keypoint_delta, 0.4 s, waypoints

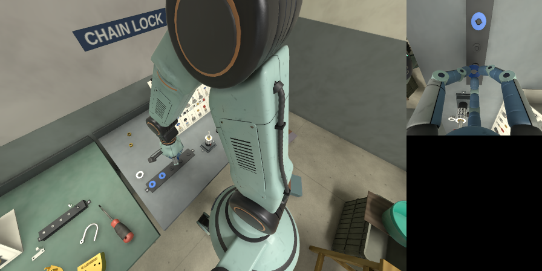R -130 587 293, 0 100 0, -32 0 95, 16, tips 0 -16 146, 15 9 146, -13 9 147. Base. Camera 672, 0 82 58, 100 0 0

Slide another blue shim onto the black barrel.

R600421574497499514508500486t500510495i487492493m514491492 B500500500
